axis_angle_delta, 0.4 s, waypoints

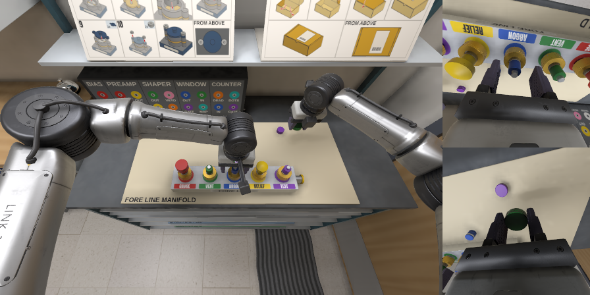R 631 -278 107, 15 0 -99, 0 -100 0, 39. L 459 -41 112, 0 0 -100, 4 100 0, 56. Base. Head 0 59. Camera 228 0 604, 52 0 -85, 0 -100 0

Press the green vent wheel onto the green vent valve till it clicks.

right position: -4.8 8.8 1.5; rotation: 0.11 0.99 0.13 0.5; gripper: 0.0
left position: 1.8 5.3 4.4; rotation: 0.00 0.01 1.00 49.6; gripper: 4.1
base: 0.0 0.0 0.0
head: -0.1 0.0
